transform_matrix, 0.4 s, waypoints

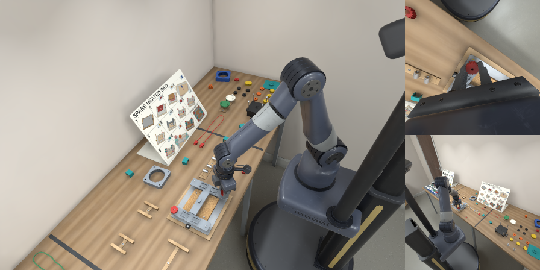R 358 259 881, 2 1 -100, -76 64 -1, 28. Base. Camera 110 768 1753, 39 -60 -70, -87 -49 -6
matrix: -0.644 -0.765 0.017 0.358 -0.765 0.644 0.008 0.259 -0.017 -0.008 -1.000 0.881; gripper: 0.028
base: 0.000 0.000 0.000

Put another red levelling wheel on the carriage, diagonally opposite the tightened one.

matrix: -1.000 0.019 0.010 0.356 0.019 1.000 0.002 0.258 -0.010 0.003 -1.000 0.880; gripper: 0.001
